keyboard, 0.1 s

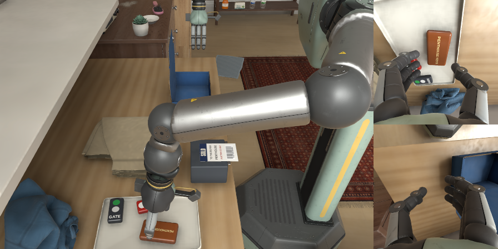R 44 574 1264, -1 97 -26, -2 -26 -97, 36, tips 0 -28 145, 23 27 147, 0 26 147, -23 26 147. L -91 653 427, -16 99 2, -15 0 -99, 66, tips 0 42 145, 23 -41 147, 0 -41 147, -23 -41 147. Base. Camera 721, -1 64 77, 100 1 0

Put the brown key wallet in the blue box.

L> d1 f5 l2
